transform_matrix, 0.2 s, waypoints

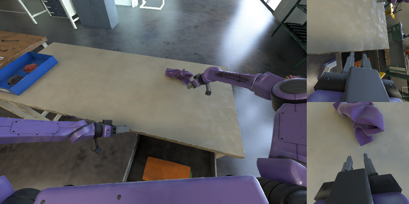R 682 -301 869, 43 23 -87, 48 -88 1, 36. L 374 130 897, 27 -76 -59, -47 -64 61, 24. Base. Head -3 54. Camera 123 -4 1475, 58 -3 -81, -5 -100 0
right matrix: 0.764 0.479 0.432 0.682 0.421 -0.878 0.228 -0.301 0.488 0.008 -0.873 0.869; gripper: 0.036
left matrix: 0.840 -0.472 0.269 0.374 -0.115 -0.639 -0.761 0.130 0.531 0.607 -0.591 0.897; gripper: 0.024
base: 0.000 0.000 0.000
head: -0.053 0.949

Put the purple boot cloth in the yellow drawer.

right matrix: 0.769 0.461 0.442 0.699 0.400 -0.887 0.230 -0.301 0.498 0.000 -0.867 0.860
left matrix: 0.839 -0.472 0.269 0.374 -0.115 -0.638 -0.761 0.130 0.531 0.608 -0.590 0.897
